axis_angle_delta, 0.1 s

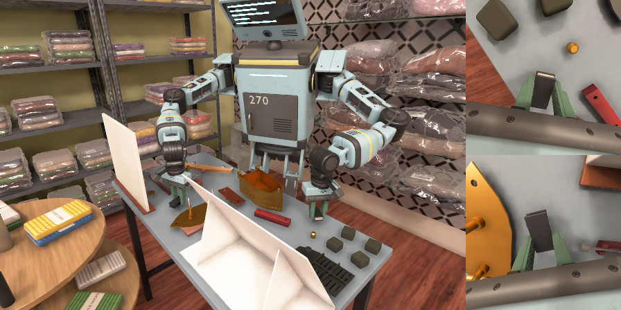R 576 -195 36, 1 0 -100, -9 -100 0, 29. L 467 309 43, 0 0 -100, 52 -86 0, 29. Base. Camera 1265 395 609, -82 -41 -40, -44 90 -3

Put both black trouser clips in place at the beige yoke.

right position: -2.2 0.9 1.1; rotation: 0.00 0.00 1.00 8.8; gripper: 0.0
left position: 0.0 0.0 1.5; rotation: 0.00 0.00 1.00 8.3; gripper: 0.0
base: 0.0 0.0 0.0
